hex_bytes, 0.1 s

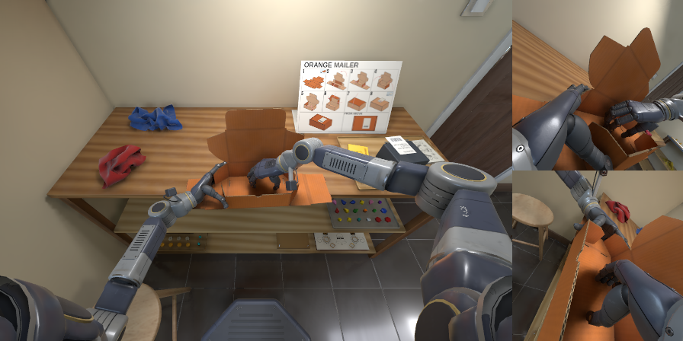R 30 594 419, 0 100 6, -97 -2 24, 62, tips 10 8 124, 20 83 125, 4 87 126, -13 88 122, -28 89 109. L -87 567 412, 99 14 5, 4 10 -99, 96, tips 16 37 105, 21 -130 107, 4 -130 108, -13 -131 104, -30 -124 85. Base. Head 0 50. Camera 1411, 0 77 64, 100 0 0

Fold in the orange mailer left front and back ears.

7F27FC72E8008008001838007D97FC8008207F98008217FE80081B8018008207F47F97FB80680E8027F5000800800800800800800800800800800800800800800800800800800800800
